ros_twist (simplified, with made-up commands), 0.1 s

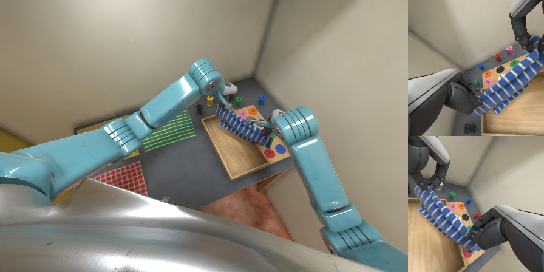R 462 -102 965, 3 10 -99, 97 -26 0, 0, tips 15 45 122, 21 57 125, 5 55 124. L 535 55 966, 0 0 -100, -91 42 0, 0, tips 16 -44 122, 21 -58 125, 4 -57 124. Base. Camera 107 19 1437, 51 14 -85, 27 -96 0

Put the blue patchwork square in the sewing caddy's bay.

right_twist: {linear: {x: 0.003, y: -0.002, z: -0.003}, angular: {x: 0.05, y: -0.07, z: -0.46}}
right_gripper: {position: 0.000}
right_thumb: {thumb_x: 0.000, thumb_y: 0.000, thumb_z: 0.000}
right_index: {index_x: 0.000, index_y: 0.000, index_z: 0.000}
right_middle: {middle_x: 0.000, middle_y: 0.000, middle_z: 0.000}
left_twist: {linear: {x: 0.089, y: -0.057, z: -0.017}, angular: {x: 0.00, y: 0.00, z: -0.63}}
left_gripper: {position: 0.000}
left_thumb: {thumb_x: 0.000, thumb_y: 0.000, thumb_z: 0.000}
left_index: {index_x: 0.000, index_y: 0.000, index_z: 0.000}
left_middle: {middle_x: 0.000, middle_y: 0.000, middle_z: 0.000}
cmd_vel: {linear: {x: 0.000, y: 0.000}, angular: {z: 0.00}}
